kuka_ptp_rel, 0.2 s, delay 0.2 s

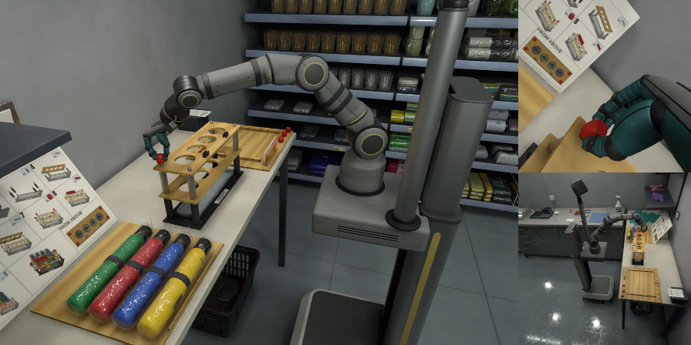R joints -19 36 13 66 -32 48 43, 605 236 1079, 1 1 -100, 100 -1 1, 17, tips 12 20 105, 17 50 106, 4 50 106. Torso joints 579. Base. Camera 75 965 1524, 27 -82 -51, -95 -30 -2

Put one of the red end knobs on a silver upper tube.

PTP_REL {A1 0.00, A2 0.03, A3 -0.03, A4 0.08, A5 -0.02, A6 -0.10, A7 0.04}
GRIP(1.8)
